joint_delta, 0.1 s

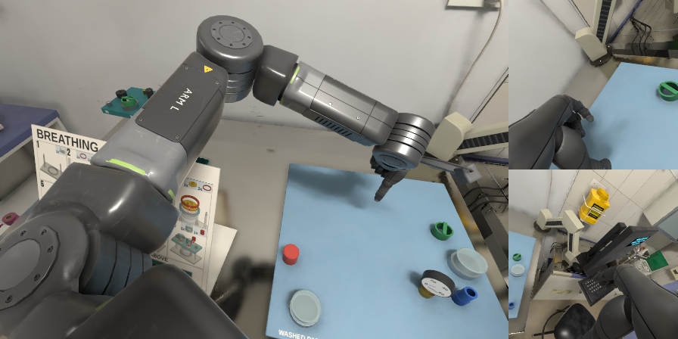R joints 122 65 -60 94 89 -115 28, 366 -388 482, 0 0 -100, 100 0 0, 96, tips 15 -12 123, 21 106 124, 4 106 125, -13 107 122, -28 104 102. L joints 104 23 -114 97 62 -65 88, 541 68 113, 0 1 -100, -100 -7 0, 42, tips 15 -7 124, 15 -86 125, 7 -43 74, -10 -40 66, -22 -39 59. Torso joints 376. Base. Head 41 45. Camera 54 52 548, 53 47 -71, 66 -75 0

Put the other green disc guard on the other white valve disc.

R500500500501500500501500t500500500 L475435511419517556412501t500500500i500499500m500500499r500500499l500499500 B500500500
